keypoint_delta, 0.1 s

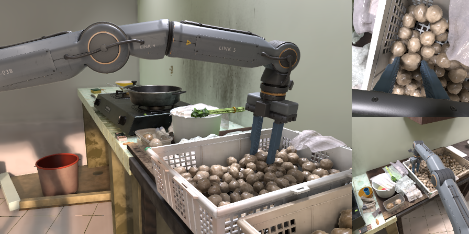R 242 293 740, -6 100 8, 59 10 -80, 46. Camera 357, 0 24 97, 100 0 0

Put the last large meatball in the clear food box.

R500500500503501496498500503
